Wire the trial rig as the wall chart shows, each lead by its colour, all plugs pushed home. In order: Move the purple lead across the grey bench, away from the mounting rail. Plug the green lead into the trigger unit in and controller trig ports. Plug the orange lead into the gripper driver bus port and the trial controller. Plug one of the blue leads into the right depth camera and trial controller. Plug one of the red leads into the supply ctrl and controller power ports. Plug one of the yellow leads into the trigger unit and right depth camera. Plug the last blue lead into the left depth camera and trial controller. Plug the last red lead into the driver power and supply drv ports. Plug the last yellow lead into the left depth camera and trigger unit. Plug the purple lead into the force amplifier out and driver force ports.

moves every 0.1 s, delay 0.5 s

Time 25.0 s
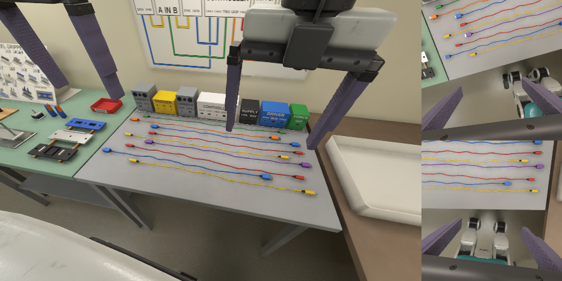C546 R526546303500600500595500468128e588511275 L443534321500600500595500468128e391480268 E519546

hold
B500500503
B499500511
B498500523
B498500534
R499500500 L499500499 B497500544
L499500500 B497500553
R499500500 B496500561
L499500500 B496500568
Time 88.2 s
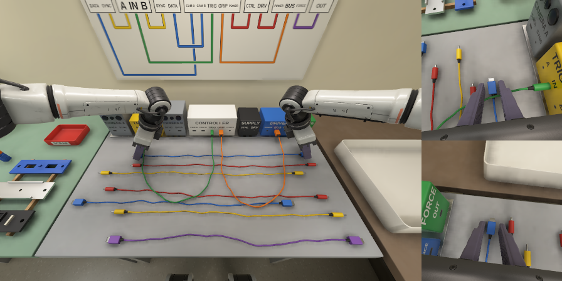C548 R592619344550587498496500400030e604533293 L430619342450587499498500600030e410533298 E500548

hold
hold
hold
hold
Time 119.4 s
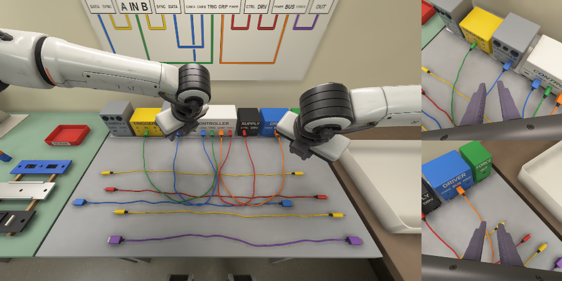C548 R568592325536586535569501428025e615519282 L468592343465587536571499570025e423514300 E500548

hold
R500500500
hold
B500500501
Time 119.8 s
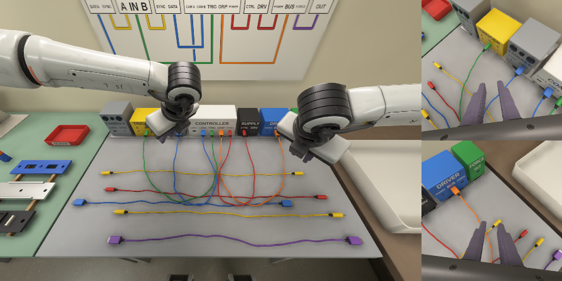C548 R568592323538587532565500424025e614519283 L462591341462587533564500576025e418514299 E500548

B500500511
B500500528
L498501500500499500500 B500500545
R498500501 B500500553
B500500553
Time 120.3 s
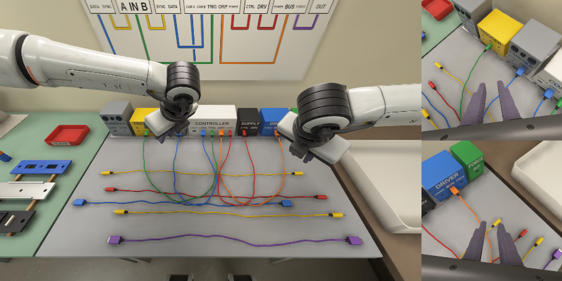C548 R568592322538587532564500424025e614519283 L462591341462586533564500577025e418514299 E500548

R500500500 B500500544
B500500527
R501500499
R502500499 L502499500
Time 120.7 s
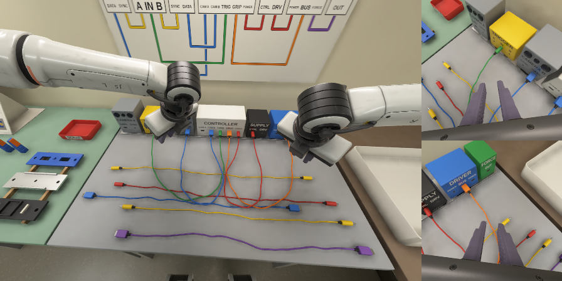C548 R568592323538587532565500424025e614519283 L462592341461586532564500577025e418514299 E500548

hold
hold
hold
R504501498500503500500 L497502500500498500500
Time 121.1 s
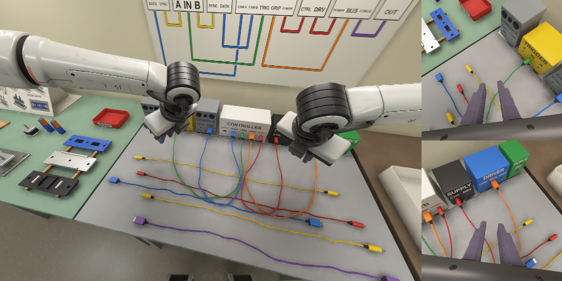C548 R568592323538587532564500424025e614519283 L462592341462586532564500577025e419514299 E500548

R510502495500507500500 L493505500500496500500
R515504491500512500500 L487508500500494500500
R519505489500515500500 L483510500500492500500
R521506488500517500500 L479513500500490500500
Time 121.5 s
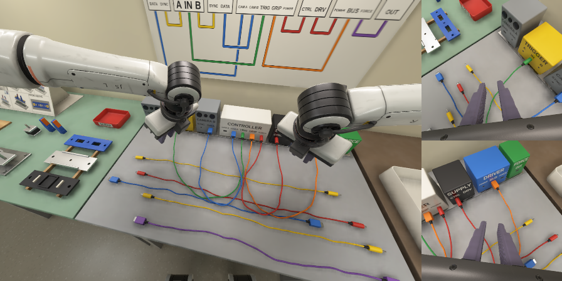C548 R568592322538587532565500424025e614519283 L462592341461586532564500577025e419514299 E500548

R522507488500517499500 L476516500500489500500
R522508488500517499500 L475517500500488500500
R521509488500517500500 L474516500500487500500
R521511488500518500500 L474516500500487500500
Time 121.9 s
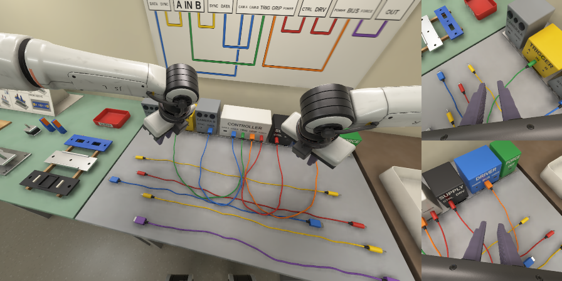C548 R572593320541587528556500417025e616520282 L459593341460586530559500580025e417515299 E500548

R520513489500518500500 L475516500500488500500
R518516490499517500500 L477515500500489500500
R517517490500517500500 L481512500500490500500
R516517491500517499500 L486509500500493500500
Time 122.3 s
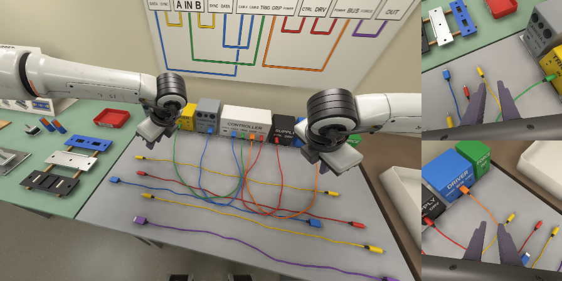C548 R583596314548587515530500405025e620523278 L448601340455587522543500590025e412520298 E500548

R514517492500516499500 L491506500500496500500
R510514494500512500500 L494504500500497500500
R507510496500508500500e503501497 L497502500500498500500
R504505498500504500500e501497499 L499501500
